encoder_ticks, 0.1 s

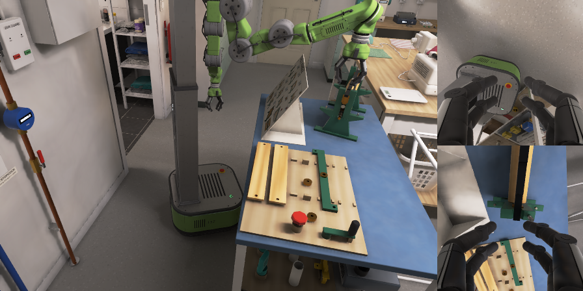R joints 31 13 91 12 109 161 114, 493 -442 1130, -1 1 -100, 81 -58 -2, 40, tips 19 -28 147, 18 28 147, -18 28 147, -18 -28 147. L joints 74 -5 -2 69 155 87 -88, 135 388 604, -6 -20 -98, 98 19 -10, 40, tips 18 28 147, 18 -27 147, -18 -27 147, -18 27 147. Torso joints 780. Base. Camera -276 -1438 1574, 20 80 -56, 97 -22 3
2400,2201,3081,2186,3290,3876,3341,40,19,-28,147,18,28,147,-18,28,147,-18,-28,147,2892,1992,2020,2831,3806,3040,1044,40,18,28,147,18,-27,147,-18,-27,147,-18,27,147,780,0,0,2048

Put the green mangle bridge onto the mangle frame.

2464,2147,3079,2230,3315,3843,3287,40,19,-28,147,18,28,147,-18,28,147,-18,-28,147,2892,1996,2020,2818,3810,3029,1049,40,18,29,147,18,-28,147,-18,-28,147,-18,28,147,784,0,0,2048
